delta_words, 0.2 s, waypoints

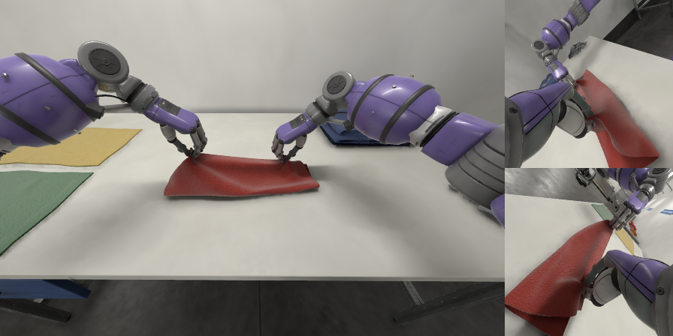R 106 311 423, -2 99 16, -99 0 -15, 0, tips 16 43 121, 21 59 125, 4 56 124, -12 55 122. L -163 253 366, 2 99 14, -100 2 0, 2, tips 16 -42 122, 21 -59 125, 4 -58 125, -13 -54 122. Base. Head 0 40. Camera 1167, 0 64 77, 100 0 0

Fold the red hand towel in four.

R up 15 near 11 tipaway 2 cw 1 tipleft 1 close 1t501508497i500491497m500500499r500500500 L left 1 up 4 near 4 tipaway 2 tipright 1 close 2t501491497i500508498m500503498r500500500 B500500500
